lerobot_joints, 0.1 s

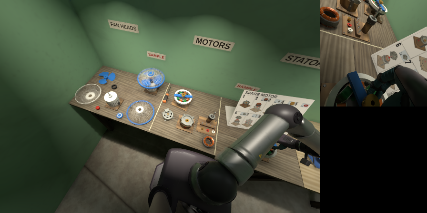R joints 34 81 -56 64 -95 -96 32, 405 -407 113, 0 0 -100, 56 83 0, 23, tips 15 28 124, 24 65 125, 6 66 124, -10 43 56, -22 42 51. Torso joints 822. Base. Camera 6 174 873, 49 17 -85, 33 -94 0
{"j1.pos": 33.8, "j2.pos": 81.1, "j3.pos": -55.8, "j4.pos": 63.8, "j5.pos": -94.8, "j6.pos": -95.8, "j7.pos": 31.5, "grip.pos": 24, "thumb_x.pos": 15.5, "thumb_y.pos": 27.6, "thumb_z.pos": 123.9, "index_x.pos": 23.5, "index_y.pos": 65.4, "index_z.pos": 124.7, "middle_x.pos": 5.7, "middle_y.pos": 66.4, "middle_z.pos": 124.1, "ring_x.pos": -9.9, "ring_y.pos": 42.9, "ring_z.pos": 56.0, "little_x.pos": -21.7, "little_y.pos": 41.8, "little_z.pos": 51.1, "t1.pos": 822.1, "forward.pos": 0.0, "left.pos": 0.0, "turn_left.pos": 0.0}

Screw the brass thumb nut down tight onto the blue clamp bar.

{"j1.pos": 29.7, "j2.pos": 76.2, "j3.pos": -54.5, "j4.pos": 80.8, "j5.pos": -81.4, "j6.pos": -82.0, "j7.pos": 47.2, "grip.pos": 9, "thumb_x.pos": 16.3, "thumb_y.pos": 49.6, "thumb_z.pos": 116.9, "index_x.pos": 21.8, "index_y.pos": 53.8, "index_z.pos": 121.1, "middle_x.pos": 5.7, "middle_y.pos": 55.4, "middle_z.pos": 120.1, "ring_x.pos": -10.0, "ring_y.pos": 43.2, "ring_z.pos": 55.7, "little_x.pos": -21.3, "little_y.pos": 41.8, "little_z.pos": 51.3, "t1.pos": 822.9, "forward.pos": -0.1, "left.pos": -0.2, "turn_left.pos": 0.0}
